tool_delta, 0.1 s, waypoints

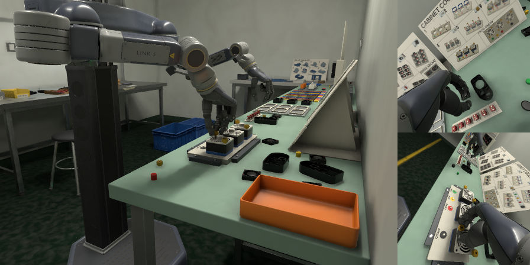R 48 197 761, -1 100 0, 68 1 73, 16, tips 15 31 124, 24 63 126, 6 63 125, -10 40 66, -21 39 60. L 272 169 1209, 0 100 0, -88 0 47, 22, tips 16 -28 125, 24 -65 125, 6 -65 125, -10 -40 66, -22 -40 59. Base. Camera 267, 0 26 97, 100 0 0

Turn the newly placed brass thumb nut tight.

R500500500500500452499t501500500i500500500m500500500r500500499l500500499 L500500500500499501499t500500500i501499500m500500500r500500499l501500499 B500500500
